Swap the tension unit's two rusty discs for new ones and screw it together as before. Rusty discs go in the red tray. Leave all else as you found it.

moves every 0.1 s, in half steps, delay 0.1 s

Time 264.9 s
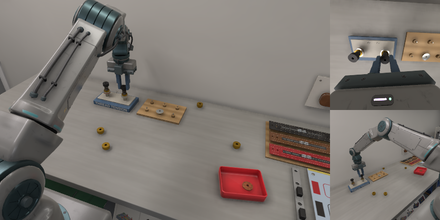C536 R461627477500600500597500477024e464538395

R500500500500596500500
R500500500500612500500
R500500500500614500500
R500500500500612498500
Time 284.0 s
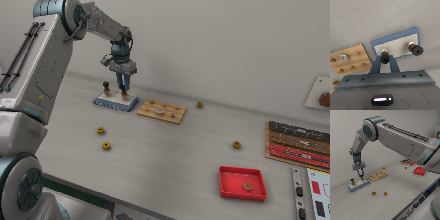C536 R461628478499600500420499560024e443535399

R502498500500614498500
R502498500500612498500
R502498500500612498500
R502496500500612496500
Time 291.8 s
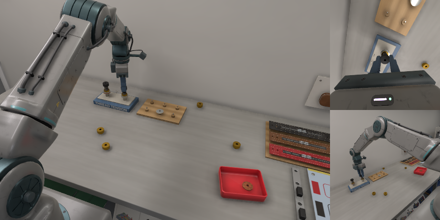C536 R461628477499600500505500400024e457535396

R500498500500600498500
R500498500500600498500
R500498500500596498500
R500498500500582498500
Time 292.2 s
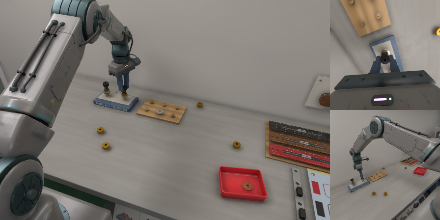C536 R461628478499600500436500423024e452535397

R500498500500564498500
R500498500500544500500
R500498500500530500500
R500498500500524500500
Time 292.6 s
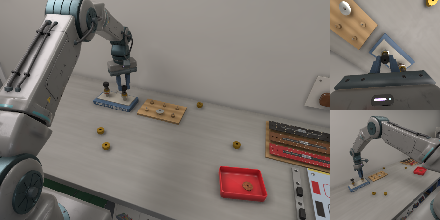C536 R461628478500600500410500456024e449534398

R500498500500522498500
R500498500500522498500
R502498500500524500500
R502498500500524500500
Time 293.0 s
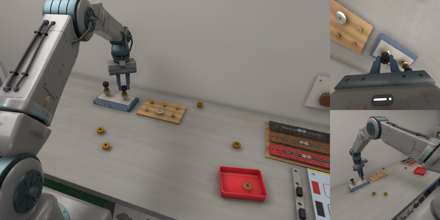C536 R461628478500600500405500470024e448535398

R502498500500522500500
R500498500500522500500
R500498500500524500500
R500498500500518500500
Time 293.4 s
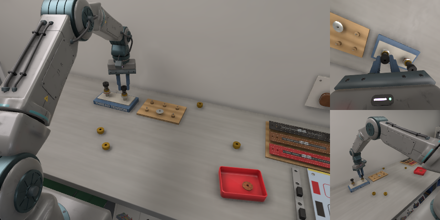C536 R461628478500600500401500489024e447535398

R500498500500512500500
R500498500500508500500
R500498500500508500500
R502498500500508500500
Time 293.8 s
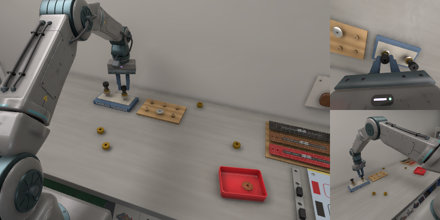C536 R461628478500600500400500497024e446535398

R500500500500500500500
hold
hold
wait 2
R500500500500498500518
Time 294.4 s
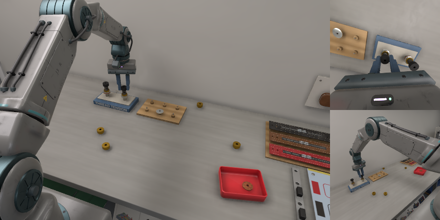C536 R461628478500600500400500498024e446535398

hold
hold
hold
hold
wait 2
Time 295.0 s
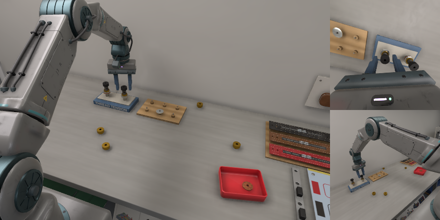C536 R461628478500600500400500498042e446535398

hold
R500490500
R498476500
R490458503
R477448508
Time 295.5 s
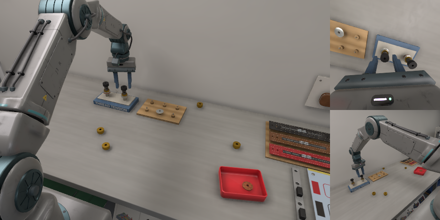C536 R460625478500600500400500498042e446534398

R446458520500498500500
R418478530500496500500
R416500531500496500500
R431514525500496500500
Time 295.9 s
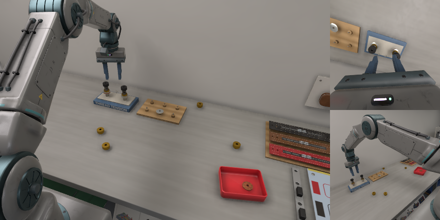C536 R447618482500600500400500496042e441533398

R458518514
R481518506
R494512501
hold
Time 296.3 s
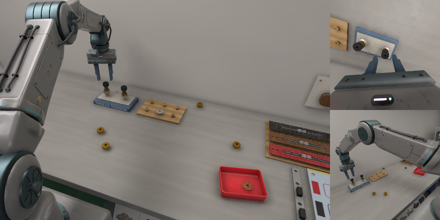C536 R439621485500600500400500494042e436538400

R500502500
hold
hold
hold
hold
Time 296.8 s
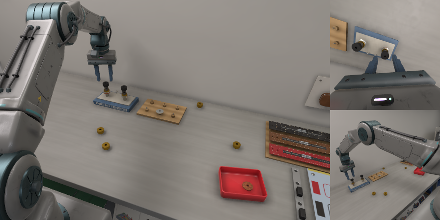C536 R439622485500600500400500494042e436539401

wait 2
R500510500
R500520500
R500526498
R500522498
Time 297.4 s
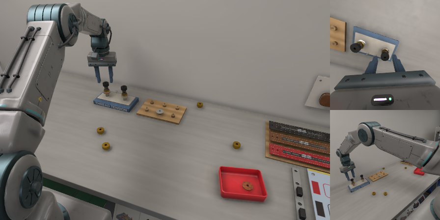C536 R439625485500600500400500495042e436540401

R500516498
R502510500
hold
R500500500
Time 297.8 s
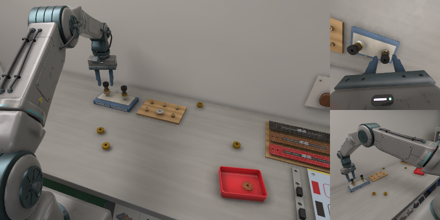C536 R439628485500600500400500495042e436541401

R500500500500500500474
R500500500
hold
hold
R500500500500500500492
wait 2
R500500500500478500500
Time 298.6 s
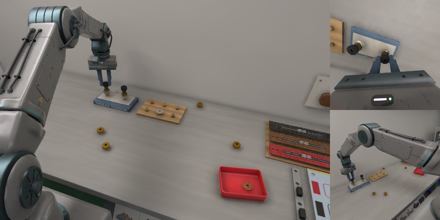C536 R439628485500600500400500495024e436541402

R500500500500450500500
R500500500500422500500
R500500500500400500500
R500500500498392500500
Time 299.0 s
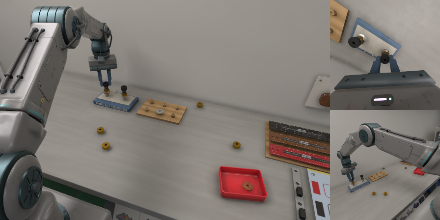C536 R439628485500600500407500462024e438541401

R500500500498390502500
R500500500498390502500
R500500500500390502500
R498500500498390502500
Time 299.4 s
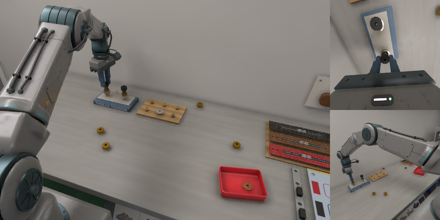C536 R439628485500600500464500407024e442542401

R498500500498390502500
R498500500498390502500
R498500500498390502500
R498500500498390502500
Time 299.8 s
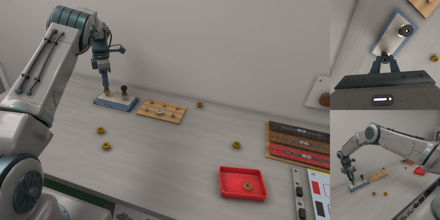C536 R440628485500600500534500406024e447542401

R498500500498398502500
R498500500500436502500
R498500500500476502500
hold
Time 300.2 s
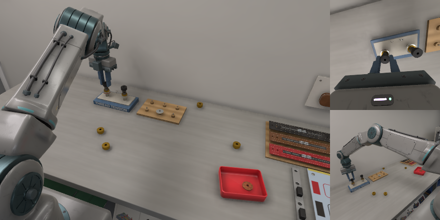C536 R440628485501600500590500457024e450544401

hold
R498500500500500502512
hold
hold
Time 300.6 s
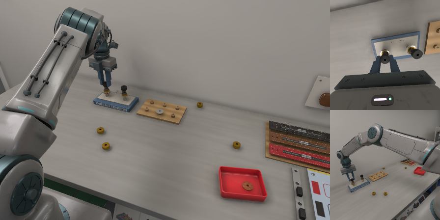C536 R440628485500600500591500459035e450544401

hold
R502500500500508500500
R500500500500544500500
R500500500500582498500
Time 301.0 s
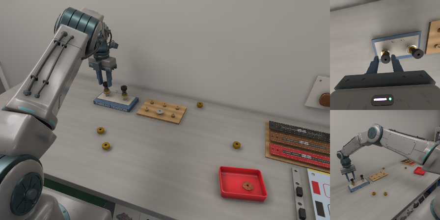C536 R439628485500600500590500457036e450544401

R500500500500602498500
R500500500500606500500
R502500498500606500500
R500498498500606498500
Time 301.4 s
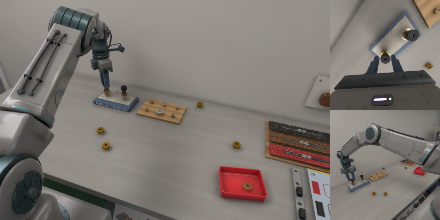C536 R439628485500600500543500410036e447543402

R500498500500606498500
R500500500500606498500
R502500500500606498500
R500498500502604500500
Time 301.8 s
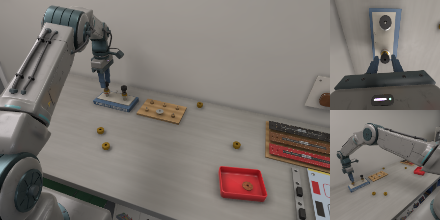C536 R439628485500600500466500406036e443542402

R500498500502604500500
R500500498500606500500
R500500500500606498500
R500500500500606498500
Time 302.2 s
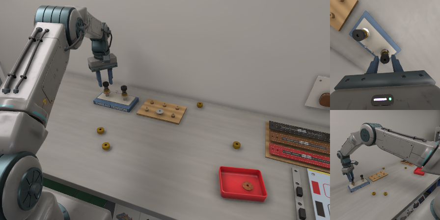C536 R439628485500600500410500457036e439541401

R502500500500606500500
R502500500500606500500
R502500500500606498500
R500500500500606498500e472504497
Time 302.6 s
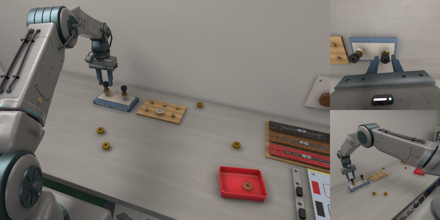C536 R439628485500600500403500525036e435542402

R500500500502606500500
R500498500502604500500
R502498498500604500500
R500500500500606500500
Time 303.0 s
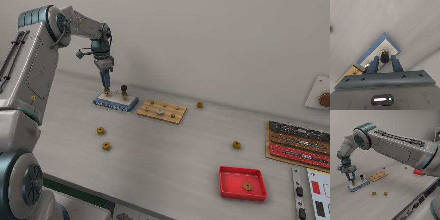C536 R439628485500600500449500586036e430542402

R500500500500606498500
R500500500500606498500
R500500500502606498500
R500500500502606500500
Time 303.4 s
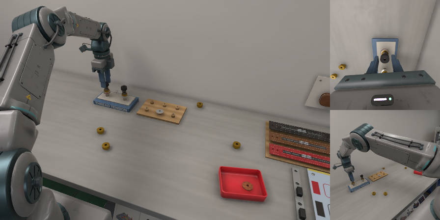C536 R439628485500600500534500594036e426544402

R500498500500606500500
R502498500500598500500
R500500500500562498500
hold
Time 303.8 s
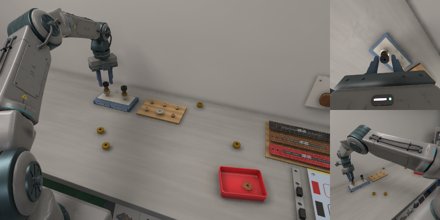C536 R439628485500600500590500544036e423545402

R500500500
hold
R500500500500500500482
hold
